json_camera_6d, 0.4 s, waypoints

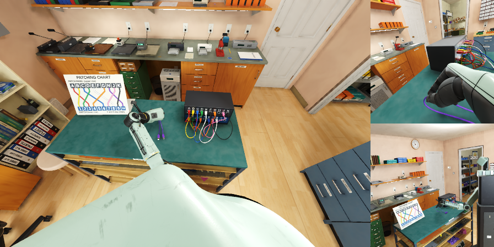R -201 -83 907, -14 -11 98, 98 -17 12, 0, tips 20 49 149, 22 64 151, 8 52 78, -13 50 70. Base. Head 59 52. Camera 1606, 0 -62 -79
{"arm": {"position": [-0.201, -0.083, 0.907], "rotation": [-0.152, -0.980, -0.128, 0.978, -0.168, 0.124], "gripper": 0.000, "thumb": [0.020, 0.049, 0.149], "index": [0.022, 0.064, 0.151], "middle": [0.008, 0.052, 0.078], "ring": [-0.013, 0.050, 0.070]}, "base": [0.000, 0.000, 0.000], "head": [1.030, 0.907]}

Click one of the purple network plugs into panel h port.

{"arm": {"position": [-0.201, -0.102, 0.834], "rotation": [-0.145, -0.981, -0.130, 0.978, -0.162, 0.131], "gripper": 0.000, "thumb": [0.021, 0.065, 0.143], "index": [0.025, 0.049, 0.145], "middle": [0.008, 0.053, 0.077], "ring": [-0.013, 0.051, 0.068]}, "base": [0.000, 0.000, 0.000], "head": [1.029, 0.907]}
